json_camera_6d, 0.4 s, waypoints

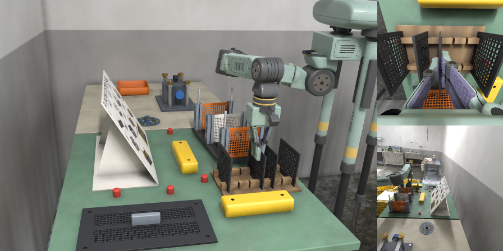R 206 79 1053, -3 94 35, -98 5 -21, 3. Base. Camera 549, 2 -94 -35
{"arm": {"position": [0.206, 0.079, 1.053], "rotation": [0.211, 0.351, -0.912, -0.977, 0.050, -0.207], "gripper": 0.003}, "base": [0.000, 0.000, 0.000]}

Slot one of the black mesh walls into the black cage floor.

{"arm": {"position": [0.209, -0.042, 1.039], "rotation": [0.211, 0.351, -0.912, -0.977, 0.050, -0.207], "gripper": 0.000}, "base": [0.000, 0.000, 0.000]}
